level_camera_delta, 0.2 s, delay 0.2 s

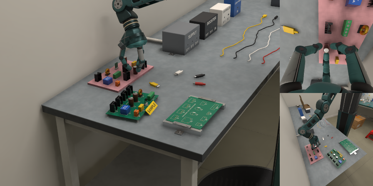R -46 724 1594, 0 100 0, -52 0 85, 26, tips 0 -22 153, 19 11 153, -19 11 153. Base. Camera 763, -2 47 88, 100 4 0

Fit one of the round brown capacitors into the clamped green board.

R500500500500500500487t500507500i494497500m506497500 B500500500
